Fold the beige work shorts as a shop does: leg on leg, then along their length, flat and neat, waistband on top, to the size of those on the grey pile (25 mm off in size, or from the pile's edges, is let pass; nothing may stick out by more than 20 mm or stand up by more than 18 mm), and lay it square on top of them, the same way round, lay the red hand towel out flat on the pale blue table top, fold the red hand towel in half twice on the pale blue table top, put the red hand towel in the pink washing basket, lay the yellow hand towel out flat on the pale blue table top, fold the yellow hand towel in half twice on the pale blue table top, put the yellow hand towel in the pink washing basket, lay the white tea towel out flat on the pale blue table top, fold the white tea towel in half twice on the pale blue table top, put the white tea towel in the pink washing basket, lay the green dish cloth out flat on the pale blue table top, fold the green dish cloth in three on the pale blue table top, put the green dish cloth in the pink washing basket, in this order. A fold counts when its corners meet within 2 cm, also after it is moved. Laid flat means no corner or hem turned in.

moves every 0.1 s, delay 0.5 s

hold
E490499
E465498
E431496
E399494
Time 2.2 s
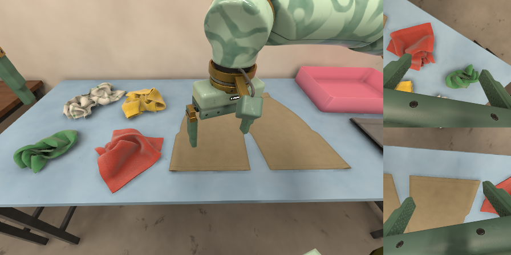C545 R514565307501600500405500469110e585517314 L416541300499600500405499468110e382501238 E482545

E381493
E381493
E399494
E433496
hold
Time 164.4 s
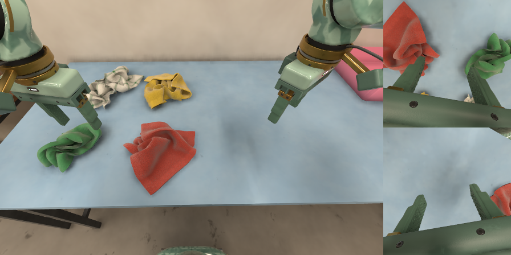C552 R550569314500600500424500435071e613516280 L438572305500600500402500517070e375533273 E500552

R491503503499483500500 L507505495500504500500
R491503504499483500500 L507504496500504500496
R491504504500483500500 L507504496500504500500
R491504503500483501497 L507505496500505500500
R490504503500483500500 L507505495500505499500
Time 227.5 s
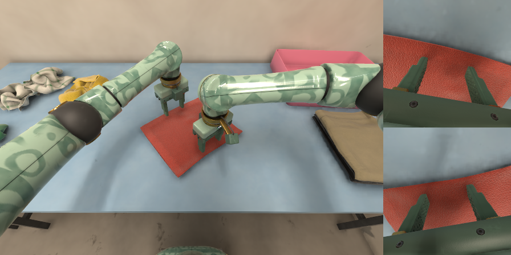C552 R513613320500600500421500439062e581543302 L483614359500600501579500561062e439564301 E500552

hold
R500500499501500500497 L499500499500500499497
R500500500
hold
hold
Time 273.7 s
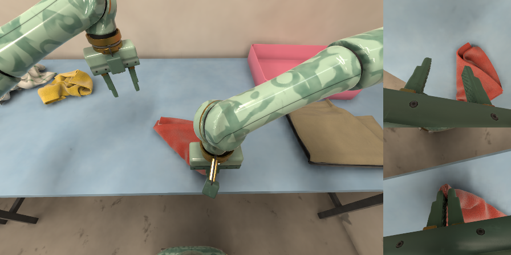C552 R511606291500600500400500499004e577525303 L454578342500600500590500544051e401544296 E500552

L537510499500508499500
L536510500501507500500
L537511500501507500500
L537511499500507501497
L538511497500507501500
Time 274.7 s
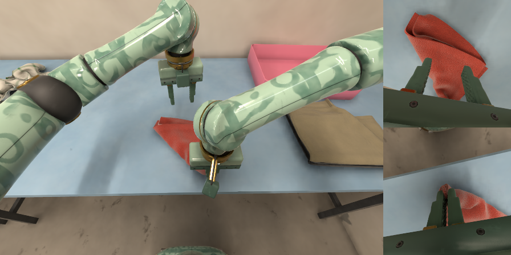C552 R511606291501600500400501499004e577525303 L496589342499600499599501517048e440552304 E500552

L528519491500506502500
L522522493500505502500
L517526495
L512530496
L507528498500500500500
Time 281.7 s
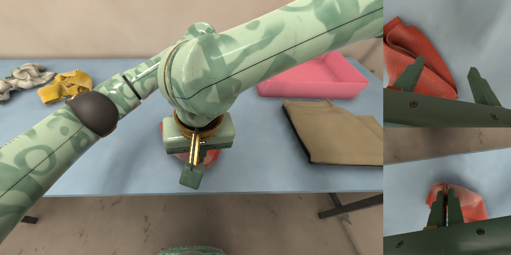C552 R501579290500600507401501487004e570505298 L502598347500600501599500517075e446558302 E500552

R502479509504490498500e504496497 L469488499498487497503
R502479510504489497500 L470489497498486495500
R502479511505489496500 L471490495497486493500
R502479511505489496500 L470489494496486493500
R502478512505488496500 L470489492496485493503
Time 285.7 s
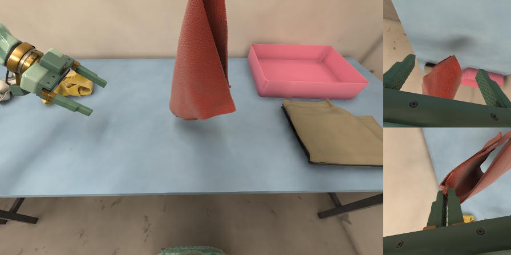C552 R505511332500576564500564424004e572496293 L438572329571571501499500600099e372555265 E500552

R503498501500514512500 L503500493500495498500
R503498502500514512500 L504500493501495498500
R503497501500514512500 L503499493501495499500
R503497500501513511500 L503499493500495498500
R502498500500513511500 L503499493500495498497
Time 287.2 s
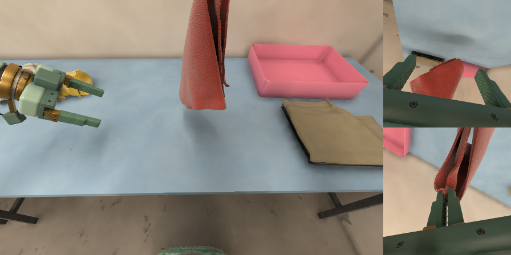C552 R508509334500578563422539452004e575489287 L443572319574563521474499596096e364550247 E500552

R503498501501513512500 L503500493501495499500
R503498501501513511500 L503499493501495499500
R502498501500514511500 L503500493500495498500
R502498501500514511500 L503500493500495498500
R502498501500514511500 L503500493501495498500
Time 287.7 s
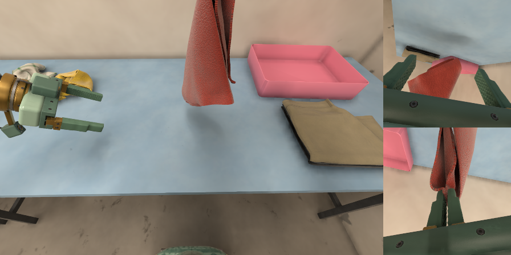C552 R509508335500578562406521474004e576486284 L445572316574560529464499593095e362546241 E500552

R503497501500513512500 L503500493501495498500
R503498500500513512500 L502500493500495498500
R502498501500514511500 L503500493500495498500
R502498501500514511500 L503500493501495498500
R502498501500514511500 L502500493501495498497
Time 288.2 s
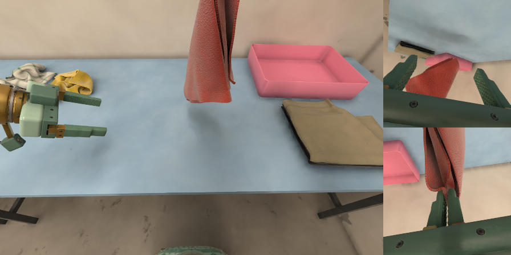C552 R510507336500579562400501498004e576484282 L446572312573558537456499590093e360540236 E500552

R503498500500514511500e502499498 L502500493501494499500
R503498501500513511500 L503500493500495499500
R502498501501510509500 L502499496500497499500
R501498500501507506500 L501499498500499499500
hold
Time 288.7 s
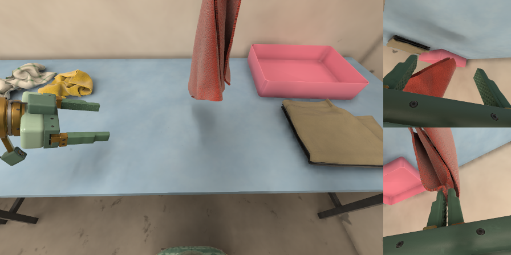C552 R511507337499579561405481523004e577482280 L448573309571554544447500585090e360534231 E500552

R500499499500501501500
L500500500
hold
hold
hold
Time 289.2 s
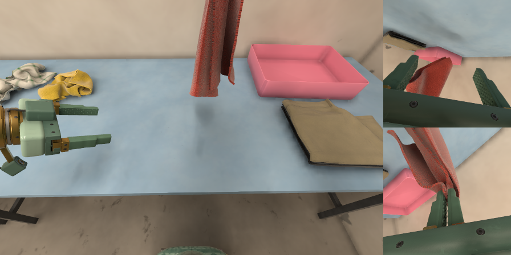C552 R512506337499579562413469538004e578482279 L448572307570553548443501582090e360531229 E500552

hold
hold
hold
hold
hold
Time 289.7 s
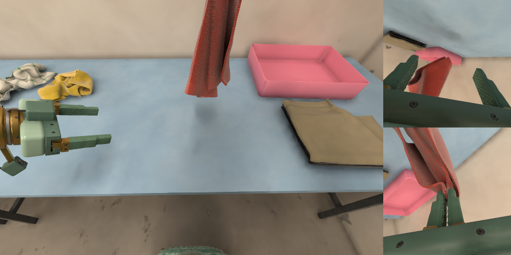C552 R512506337499579561413469538004e578482279 L448573307570553548443501582090e360531229 E500552

hold
hold
hold
hold
hold
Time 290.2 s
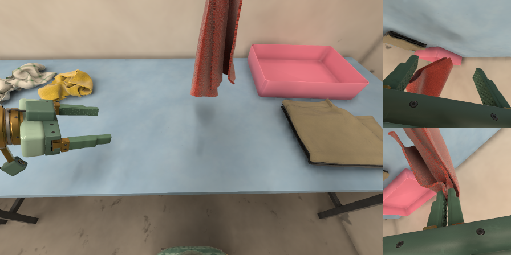C552 R512506337499579561413469538004e578482279 L448573307570553548443501582090e360531229 E500552

hold
hold
hold
hold
hold
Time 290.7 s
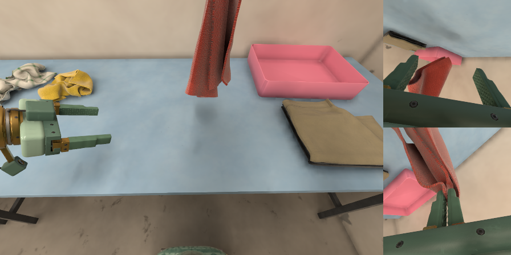C552 R512506337499579561413469538004e578482279 L448573307570553548443501582090e360531229 E500552

hold
hold
hold
hold
hold
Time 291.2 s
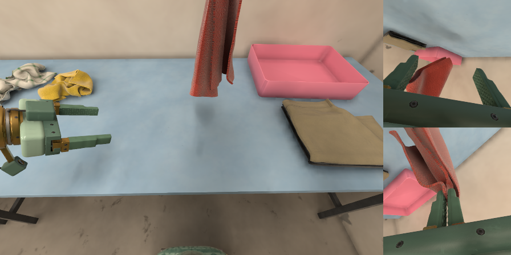C552 R512506337499579561413469538004e578482279 L448573307570553548443501582090e360531229 E500552

hold
hold
hold
hold
hold
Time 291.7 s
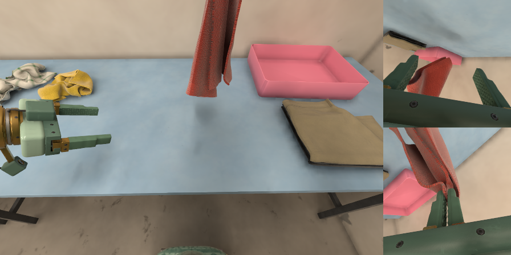C552 R512506337499579561413469538004e578482279 L448573307570553548443501582090e360531229 E500552

hold
hold
hold
hold
hold
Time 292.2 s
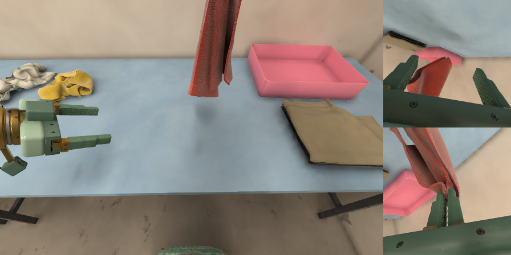C552 R512506337499579561413469538004e578482279 L448573307570553548443501582090e360531229 E500552

hold
hold
hold
hold
hold
hold
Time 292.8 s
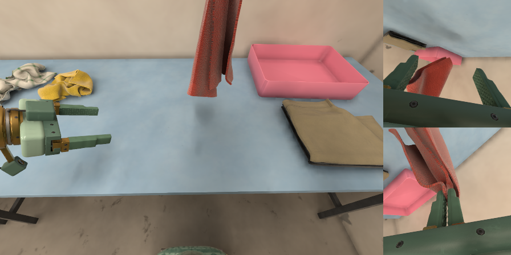C552 R512506337499579561413469538004e578482279 L448573307570553548443501582090e360531229 E500552

hold
hold
hold
hold
hold
E500497
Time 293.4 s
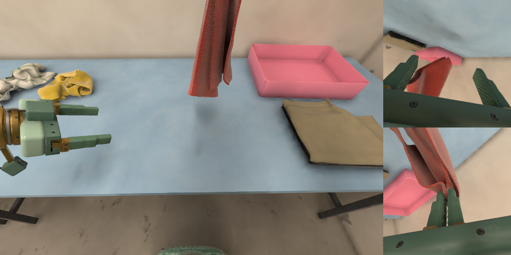C552 R512506337499579561413469538004e578482279 L448573307570553548443501582090e360531229 E500552

E500479
E500451
E500424
E500413
E500426
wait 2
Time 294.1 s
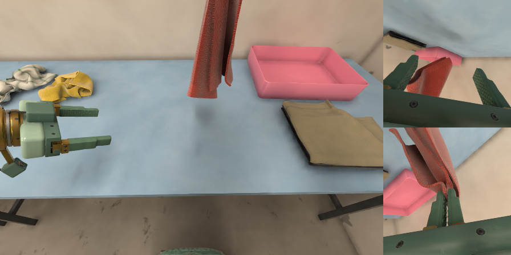C550 R512507337499579561413469538004e578483278 L448573307570553548443501582090e360532229 E500550

hold
hold
hold
hold
hold
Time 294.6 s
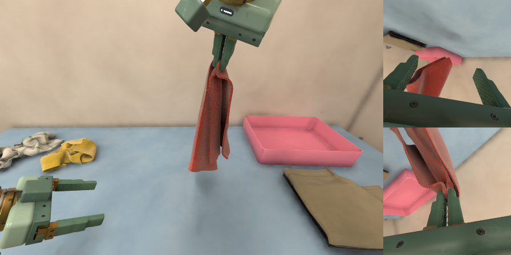C529 R512515334499579561413469538004e578491275 L448581303570553548443501582090e360540226 E500529

hold
R500499502500502500500 L504496502
R500499504500503500500 L508491505500499499497
R500500507500504500500 L512486509500499498500
R501500509501506500500 L516482511500499497495
R500499509501506501500 L517480513499499497500
R500499509501506501500 L517480513499499497500
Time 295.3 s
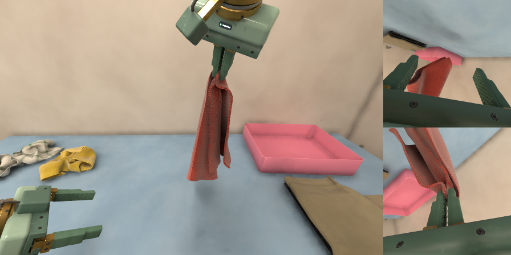C528 R512515334499579561413469539004e577491275 L449581304570553548443501582090e360541226 E500528

R500499509500506500500 L518480513500499497500
R500499509500506500500 L518480512500498497495
R500499509501506500500 L517481512500498497500
R501500509501506500500 L517481512500499497500
R501499509500506500500 L518480512499499497500
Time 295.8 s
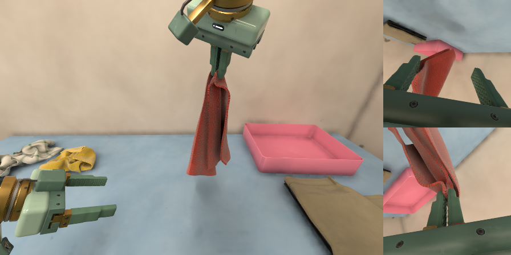C528 R512515339504579561417468546004e573490276 L457572310572551548442504581084e362555238 E500528

R500499509500506500500 L518480512499499498495
R500499509501506500500 L517480513500499498500
R500499509501506500500 L517481513500499497500
R500499509500506500500 L517481512500499497500
R500500509500506500500 L516481511500499497496
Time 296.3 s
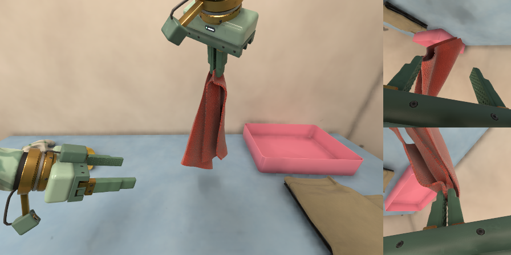C528 R512515344511579560423469555004e567490277 L466562317573547549440508580079e369564255 E500528

R500500507501505500500 L513484509499499498500
R501499504501504500500 L510488507500499498500
R500499501 L506493503
R500499500
hold
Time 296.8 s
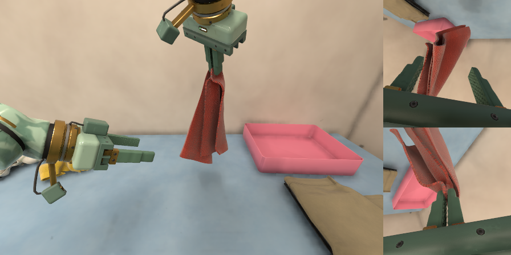C528 R512515349518579559429469563004e560491279 L475552323574545550440511579070e377564270 E500528

hold
hold
hold
hold
hold
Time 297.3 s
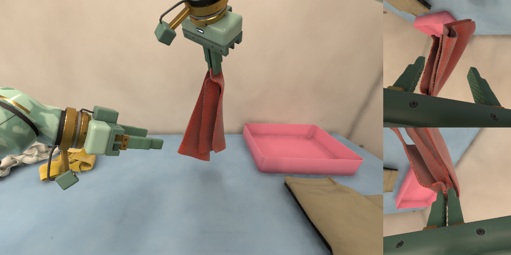C528 R512515351520579559431469565004e558492279 L478549325574543551439513578070e380563273 E500528

hold
hold
hold
L503503504500503500497
L508506508500507499491
